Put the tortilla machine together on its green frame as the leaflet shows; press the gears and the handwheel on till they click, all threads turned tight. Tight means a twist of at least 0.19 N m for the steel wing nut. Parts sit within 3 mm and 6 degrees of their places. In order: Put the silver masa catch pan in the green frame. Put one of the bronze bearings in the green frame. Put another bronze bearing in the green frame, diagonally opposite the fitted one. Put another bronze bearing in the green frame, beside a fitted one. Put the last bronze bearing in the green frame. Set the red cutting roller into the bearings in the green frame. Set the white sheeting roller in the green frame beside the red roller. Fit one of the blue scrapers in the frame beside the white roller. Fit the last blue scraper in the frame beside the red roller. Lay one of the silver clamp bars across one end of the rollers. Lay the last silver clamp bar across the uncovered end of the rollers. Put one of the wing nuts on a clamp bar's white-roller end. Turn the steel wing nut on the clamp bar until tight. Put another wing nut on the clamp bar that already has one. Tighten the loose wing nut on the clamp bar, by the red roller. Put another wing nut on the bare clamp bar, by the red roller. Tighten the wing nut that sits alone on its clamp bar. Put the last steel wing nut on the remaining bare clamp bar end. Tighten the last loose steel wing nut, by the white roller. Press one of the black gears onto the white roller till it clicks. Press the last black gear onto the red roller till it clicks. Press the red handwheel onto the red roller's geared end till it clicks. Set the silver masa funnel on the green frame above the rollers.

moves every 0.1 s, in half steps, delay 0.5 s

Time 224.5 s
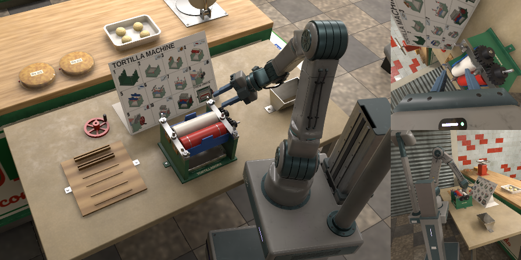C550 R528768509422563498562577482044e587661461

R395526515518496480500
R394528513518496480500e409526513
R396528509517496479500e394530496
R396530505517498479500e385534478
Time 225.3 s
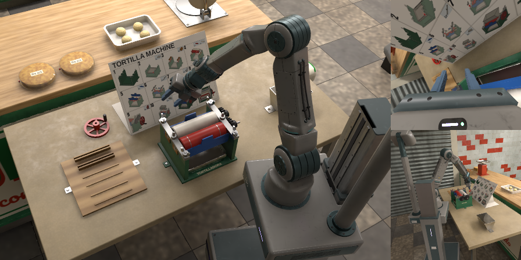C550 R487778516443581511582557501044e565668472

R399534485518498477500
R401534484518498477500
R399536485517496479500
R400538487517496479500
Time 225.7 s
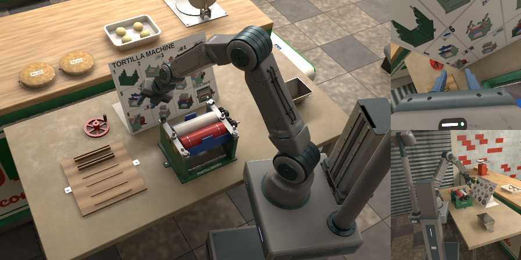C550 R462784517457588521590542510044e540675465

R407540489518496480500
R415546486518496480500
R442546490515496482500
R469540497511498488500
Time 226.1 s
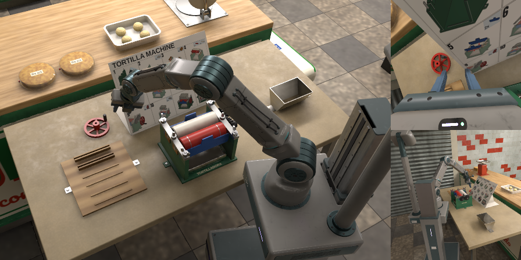C550 R440791514471591531596525516044e516691451

R488522501507498495500
hold
R500500500
hold
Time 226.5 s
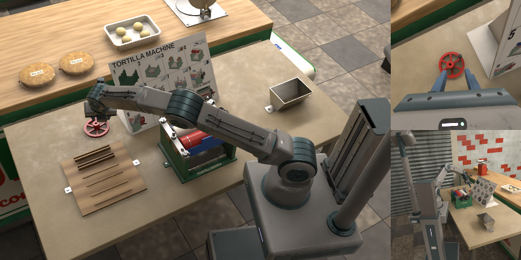C550 R420799512485590541598507521044e500716446

hold
R497516510
R495532521501500502500
R496542525
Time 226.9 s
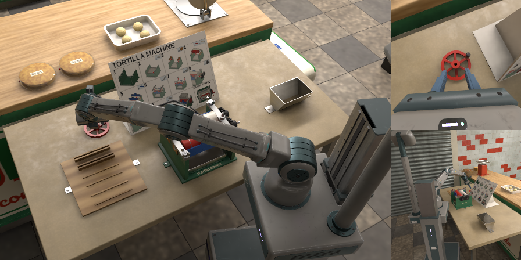C550 R416805512490588546598500522044e496727446

R495538521
R494534519
R495532518
R498520511
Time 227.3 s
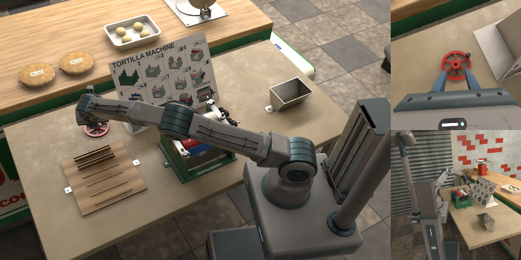C550 R415805512489588546597500522044e496728447

hold
hold
R500498500500500500460
R500500500500500500460
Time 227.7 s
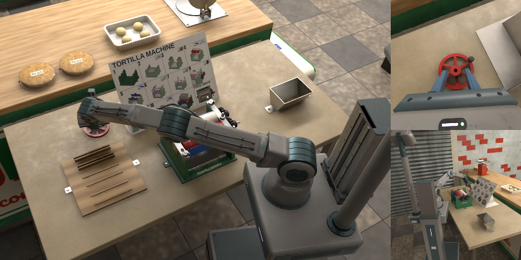C550 R414814517489588546598500522044e495736451

R500500500500500500460
R500500500500500500490
R500500500500500500490
R500500500500500500490
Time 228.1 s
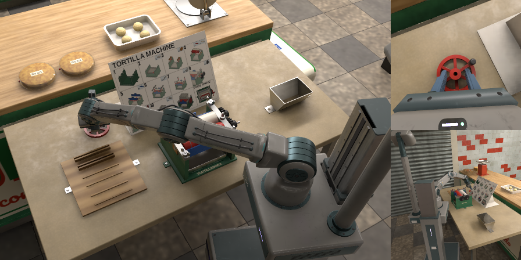C550 R414816518489588546597500522044e495738453

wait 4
R500478500
R500452500500500503500
R499418498494502509500
R498398497490502514500
R495386496487502516500
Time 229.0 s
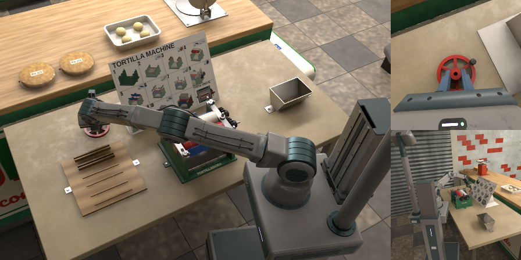C550 R414816518489588546597500522024e495738453

R495386496487502516500
R496386498487502516500
R498386497485504518500
R512390496484504519500
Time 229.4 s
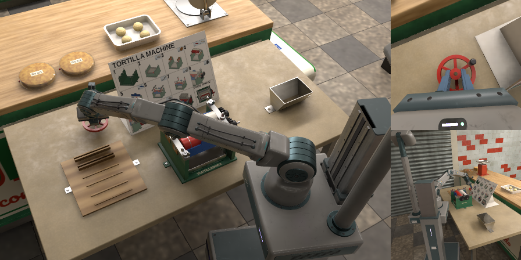C550 R414804518486589544598505521024e496731452

R532398497483504521500
R561420496483502521500
R587448495483502521500
R603476494484504519500
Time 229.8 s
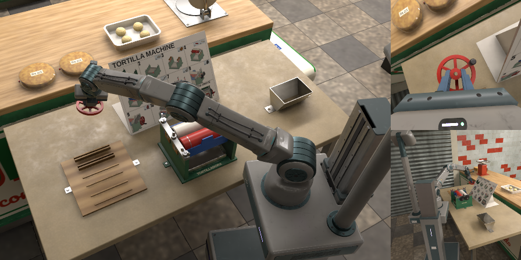C550 R413780517475590536596519519024e502714454

R609492495485504518500
R610500494487502516500
R611502495487502516500
R611502495486502515500
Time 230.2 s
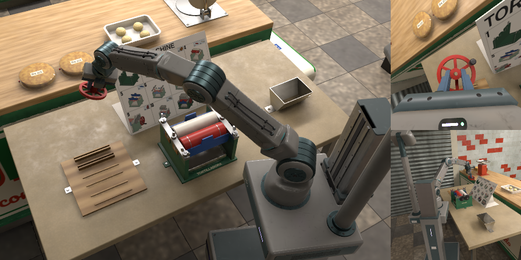C550 R422762516461588526592536514024e514695455

R610502496486502515500
R610500496484502516500
R610500496485502518500
R610500496487502516500
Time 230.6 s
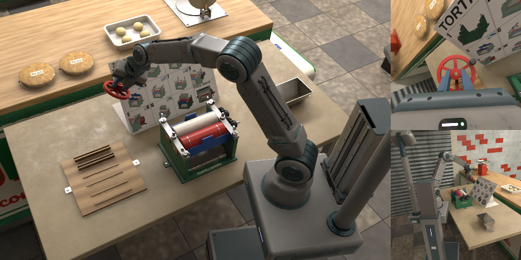C550 R445760515449584519586550507024e536675456

R610500496487502516500
R609500495485502518500
R610500496485502518500
R608500498485502518500
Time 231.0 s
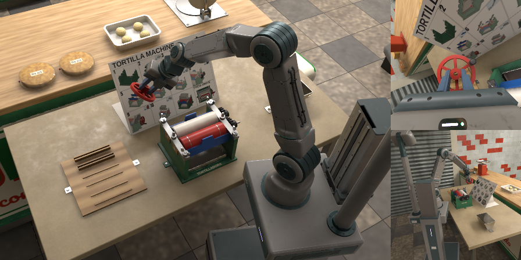C550 R468760513439579511579561500024e557666460

R608500498485502518500
R610500496487502516500
R610500496487502516500
R610500496484502516500
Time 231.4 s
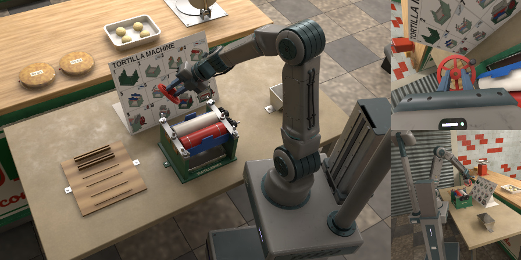C550 R492760511430571506571571493024e573661458

R611500498484500516500
R611500498485500518500
R611502498485502518500
R608514498484502519500
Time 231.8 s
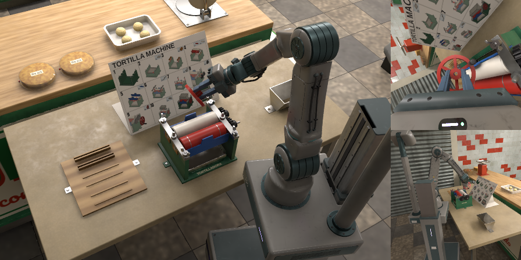C550 R515760510421562501561578485024e580659454

R603530497482502520500
R582558499483502521500
R558582499483500521500
R529598499482500520500
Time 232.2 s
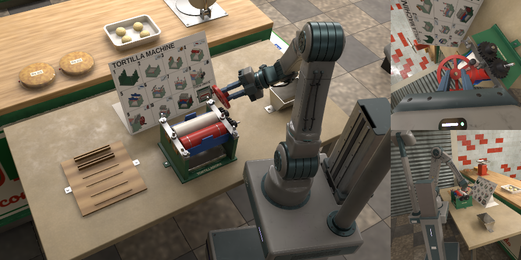C550 R538760509414551497550583476024e585660457

R509598499484502516500
R500580497489502512500e530584591
R500554497493500507500
R500526497
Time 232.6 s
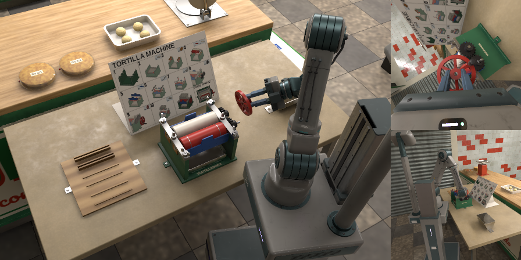C550 R557769508407536495536587466024e592666474

hold
hold
hold
hold
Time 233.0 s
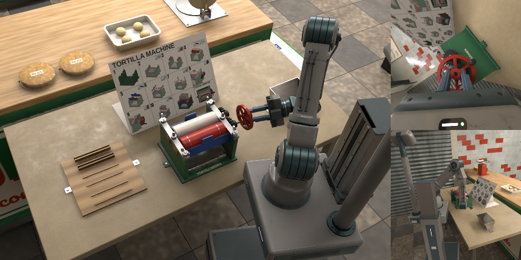C550 R559787508403524493525587457024e600685501

R489502495501502502500
R479506490
R474504487
R475500486
R478498486
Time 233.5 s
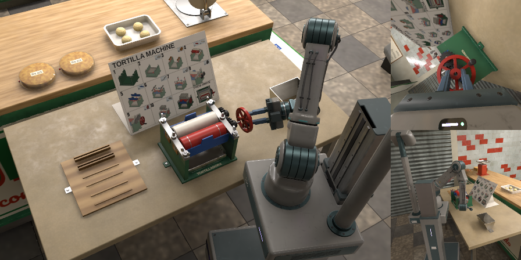C550 R559789507403524492525586457024e601689504

R479500488
R481500487
R482500488
R483500490
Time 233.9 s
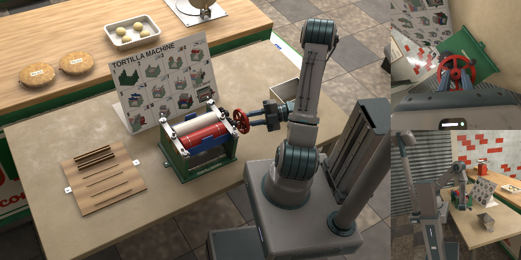C550 R556790506403524493524587457024e600690505

hold
hold
R491500494
R498500497
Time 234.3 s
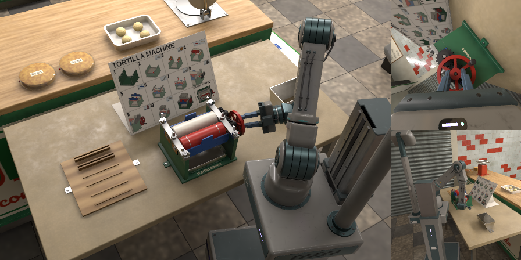C550 R552790504403524494524587457024e598689505

R504500502
R508500504
R508500504
R507500503
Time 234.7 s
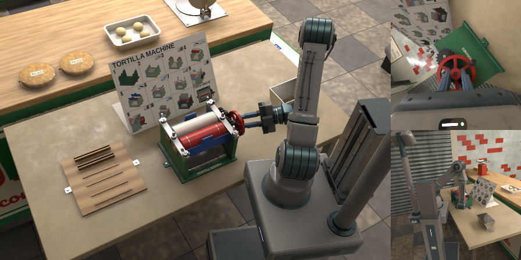C550 R552790504403524494524587457024e598689504

R504500502
R504500502
hold
hold
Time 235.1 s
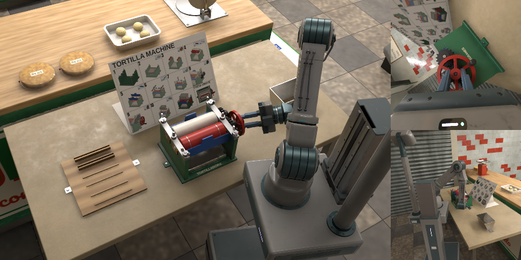C550 R552790504403523493524587457024e598689505

R500500500
R496500498500500500514
hold
R496500498
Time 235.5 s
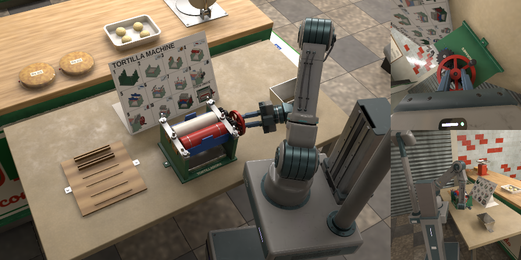C550 R552790504403523493524587457024e599689505

hold
hold
hold
R516500509
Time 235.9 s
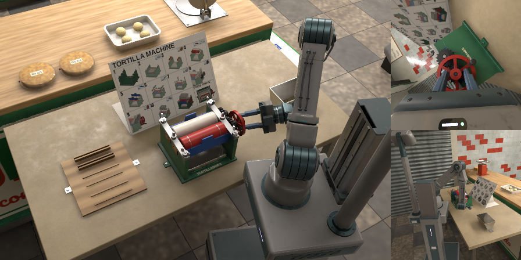C550 R552790504403523493524587457038e598689505

R535500522502500499500
R548502534506494491500
R549502542510488483490
R541502542514486478500
R533504540516484474500
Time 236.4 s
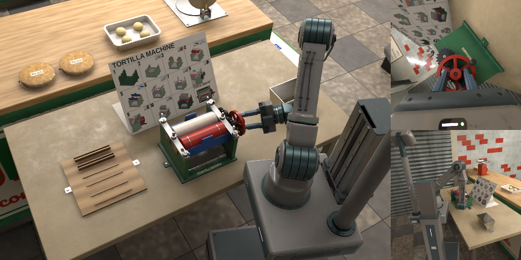C550 R552790504403523493524587457038e598689505

R530504540517482471500
R528502539517482471500
R530502540518482473500
R532502539518482473500
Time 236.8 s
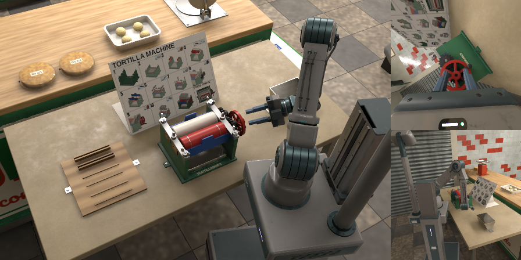C550 R562790511406532489534587463028e600688503

R533502540517482471500
R531502541517482471500
R531502541518482473500
R531502541518482473500
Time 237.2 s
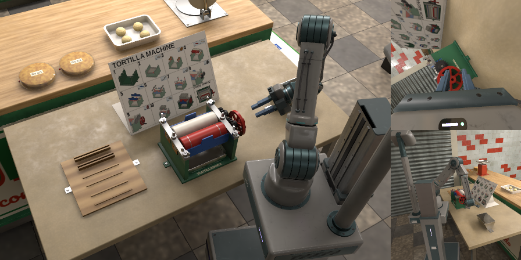C550 R569791519416552482555581478028e595683499

R534500542518482470500
R533500543518482470500
R531500541518482473500
R533502540518482473500
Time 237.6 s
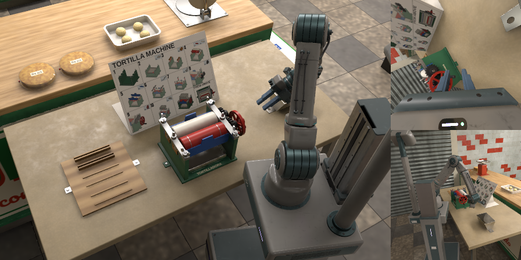C550 R576791528432570479572569496028e590680496

R533502540517482471500
R531504541517482471500
R530506540517482471500
R531508537517482471500
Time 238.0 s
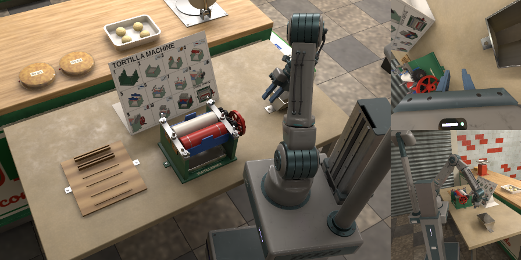C550 R583791537451585481584552514028e586678494

R527512532518482473500
R522516528518482473500
R517520520514486475500
R510520510512488479500
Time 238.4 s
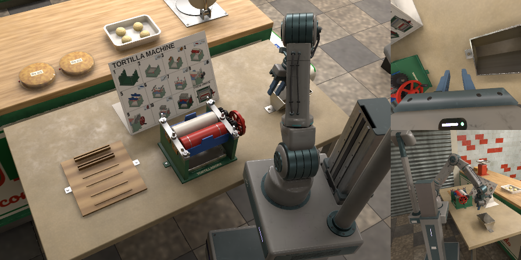C550 R590791544469594486590534529028e582678493

R506514505
hold
hold
hold
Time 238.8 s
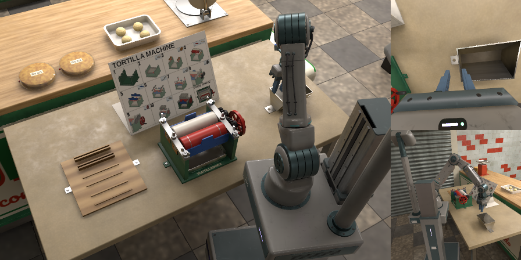C550 R596794552493600496589508545028e577678493

hold
R500516500
R500532500502500499500
R500540500
